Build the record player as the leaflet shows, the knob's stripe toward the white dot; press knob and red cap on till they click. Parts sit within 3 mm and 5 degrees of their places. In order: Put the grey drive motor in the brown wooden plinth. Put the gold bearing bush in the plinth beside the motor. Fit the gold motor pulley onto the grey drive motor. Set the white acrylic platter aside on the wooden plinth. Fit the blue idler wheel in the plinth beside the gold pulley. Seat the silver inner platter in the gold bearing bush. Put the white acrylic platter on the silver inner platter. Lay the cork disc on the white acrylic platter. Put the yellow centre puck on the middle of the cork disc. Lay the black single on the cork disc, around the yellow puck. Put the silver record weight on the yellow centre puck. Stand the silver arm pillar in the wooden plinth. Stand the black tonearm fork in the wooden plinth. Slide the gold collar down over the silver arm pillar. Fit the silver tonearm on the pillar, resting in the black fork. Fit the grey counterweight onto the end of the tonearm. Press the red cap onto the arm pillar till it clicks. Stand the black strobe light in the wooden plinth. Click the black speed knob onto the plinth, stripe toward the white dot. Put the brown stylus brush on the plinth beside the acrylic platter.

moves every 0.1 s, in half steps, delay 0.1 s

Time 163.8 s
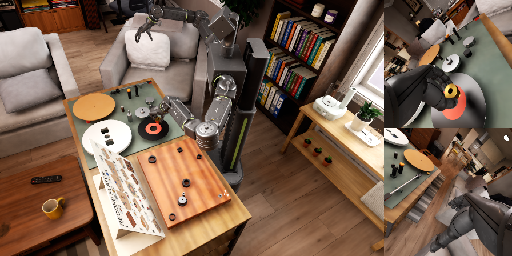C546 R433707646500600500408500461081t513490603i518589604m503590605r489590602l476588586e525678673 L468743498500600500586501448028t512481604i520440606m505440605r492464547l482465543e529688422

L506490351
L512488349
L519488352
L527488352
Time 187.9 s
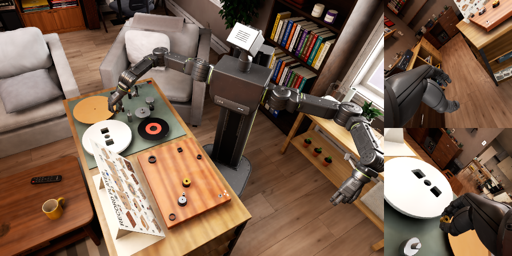C546 R411740507499600501418499443011t513526604i520549606m505550605r492536547l481536542e466699586 L660721376500600500573500568042t512488604i520433605m505433605r492466556l482467550e690685462

R590494382499460499500
R590494382499460499500
R591496383499460499500
R593496382499458499500
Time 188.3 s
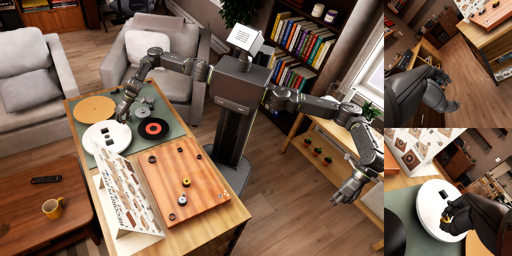C546 R427739485499600501434500425011t513526604i520549606m505550605r492536547l481536542e459695578 L660721376500600500573500568042t512488604i520433605m505433605r492466556l482467550e690686462

R593496382499458499500
R593496382499458499500
R591494383499460499500e466452392
R592494385499460499500e471452386
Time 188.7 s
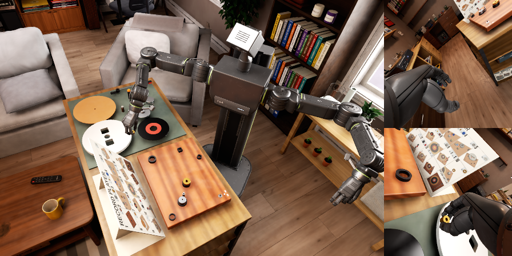C546 R441738466499600501453500412011t513526604i520549606m505550605r492536547l481536542e452689564 L660721376500600500573500568042t512488604i520433605m505433605r492466556l482467550e690686462

R592494385499460499500e480448377
R591496383499460499500e487456373
R591496383499460499500e495462371
R591494383499460499500e504468371
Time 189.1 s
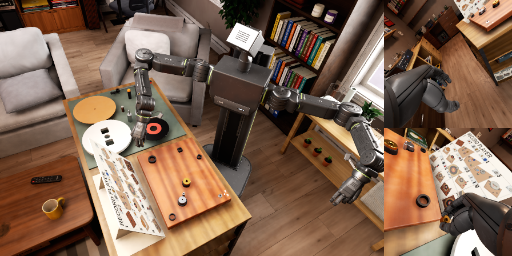C546 R456737447499600501473500404011t513526604i520549606m505550605r492536547l481536542e448681545 L660721376500600500573500568042t512488604i520433605m505433605r492466556l482467550e690686462

R591494383499460499500e512472372
R591494383499460499500e522478368
R591494383499460499500e531484368
R591494383497460500500e539490371
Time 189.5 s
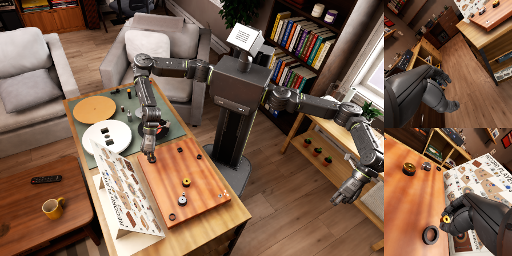C546 R470737428499600501495501400011t513526604i520549606m505550605r492536547l481536542e449676524 L660721376500600500573500568042t512488604i520433605m505433605r492466556l482467550e690685462

R591494383497460500500t503512497i498492497
R591494383497460500500
R591494383499460499500
R590494382499460499500
